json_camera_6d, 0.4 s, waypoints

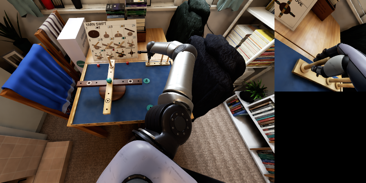R 101 -279 843, 0 51 86, 20 -84 50, 5, tips 13 30 105, 20 49 106, 5 47 105, -8 34 52. Base. Head -52 59. Camera 666, 0 -51 -86
{"arm": {"position": [0.101, -0.279, 0.843], "rotation": [-0.980, -0.173, 0.101, 0.200, -0.842, 0.501], "gripper": 0.005, "thumb": [0.013, 0.030, 0.105], "index": [0.020, 0.049, 0.106], "middle": [0.005, 0.047, 0.105], "ring": [-0.008, 0.034, 0.052]}, "base": [0.000, 0.000, 0.000], "head": [-0.902, 1.033]}

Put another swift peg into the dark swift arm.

{"arm": {"position": [0.081, -0.282, 0.813], "rotation": [-0.989, -0.125, 0.074, 0.145, -0.850, 0.507], "gripper": 0.000, "thumb": [0.013, 0.035, 0.103], "index": [0.020, 0.047, 0.105], "middle": [0.005, 0.044, 0.104], "ring": [-0.008, 0.035, 0.052]}, "base": [0.000, 0.000, 0.000], "head": [-0.902, 1.031]}
